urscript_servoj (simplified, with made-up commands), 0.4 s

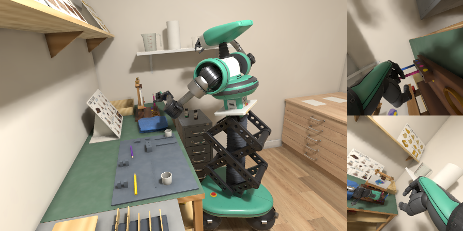R joints -10 86 78 136 104 -71 28, 363 -223 1244, 45 22 -86, 78 37 50, 9, tips 15 29 125, 15 64 126, 7 43 74, -10 40 66, -22 39 60. L joints 55 17 -62 82 -11 -35 -15, 689 -19 862, 90 25 -35, -29 96 -5, 9, tips 18 -30 107, 18 -63 108, 7 -44 74, -10 -40 65, -21 -39 60. Torso joints 212. Base. Camera -416 1211 1315, 56 -75 -34, -82 -57 -8
right: servoj([-0.1774, 1.5010, 1.3664, 2.3685, 1.8088, -1.2333, 0.4877])
right: rq_move(231)
right: set_thumb([0.015, 0.029, 0.125])
right: set_index([0.015, 0.064, 0.126])
right: set_middle([0.007, 0.043, 0.074])
right: set_ring([-0.010, 0.040, 0.066])
right: set_little([-0.022, 0.039, 0.060])
left: servoj([0.9626, 0.3007, -1.0742, 1.4396, -0.1841, -0.6117, -0.2582])
left: rq_move(232)
left: set_thumb([0.018, -0.030, 0.107])
left: set_index([0.018, -0.063, 0.108])
left: set_middle([0.007, -0.044, 0.074])
left: set_ring([-0.010, -0.040, 0.065])
left: set_little([-0.021, -0.039, 0.060])
set_torso([0.212])
set_base([0.000, 0.000, 0.0000])

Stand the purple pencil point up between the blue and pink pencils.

right: set_ring([-0.011, 0.040, 0.066])
right: set_little([-0.021, 0.038, 0.060])
left: servoj([0.7131, 0.4805, -0.8985, 1.7882, -0.3305, -0.8660, -0.0166])
left: set_thumb([0.018, -0.029, 0.107])
